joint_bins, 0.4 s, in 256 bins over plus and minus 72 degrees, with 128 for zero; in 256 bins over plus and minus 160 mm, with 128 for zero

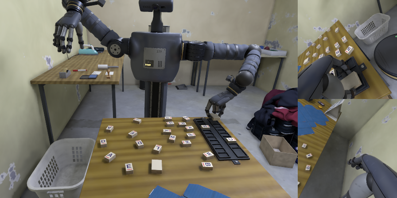R joints -7 132 30 112 111 -60 43, 478 -274 367, 0 0 -100, 100 0 0, 96, tips 15 -12 123, 21 106 124, 4 106 125, -13 107 122, -28 104 102. L joints 86 103 -104 128 114 -55 -67, 299 334 45, 0 0 -100, -23 97 0, 31, tips 15 -22 124, 24 -68 125, 6 -67 126, -10 -43 57, -22 -41 52. Torso joints 646. Base. Camera 1180 111 465, -92 -12 -38, -14 99 3

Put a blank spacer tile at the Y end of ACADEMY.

128 128 128 128 128 128 128 255 128 128 128 128 128 128 128 128 128 128 128 128 128 128 128 126 125 126 126 128 130 125 43 128 128 128 128 128 128 128 128 128 128 128 128 128 128 128 128 128 128 128
